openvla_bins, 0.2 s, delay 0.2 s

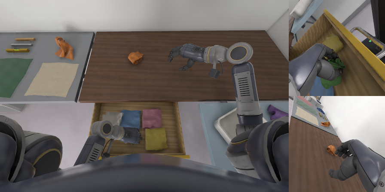R 150 -151 559, -33 23 92, -78 -61 -13, 50, tips 15 14 124, 21 79 125, 4 80 125, -13 80 122, -28 82 109. L -63 249 656, -1 45 89, -100 -7 3, 17, tips 16 -30 124, 21 -62 125, 4 -62 126, -13 -57 122, -27 -58 109. Base. Head 0 63. Camera 1413, 0 -45 -89

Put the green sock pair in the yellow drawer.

128 128 128 128 128 128 133 128 128 128 128 128 128 128 128 128 128 128 128 128 128 128 127 131 130 128 127 126 40 128 128 128 128 128 128 128 128 128 128 128 128 128 128 128 128 128 128 128 128
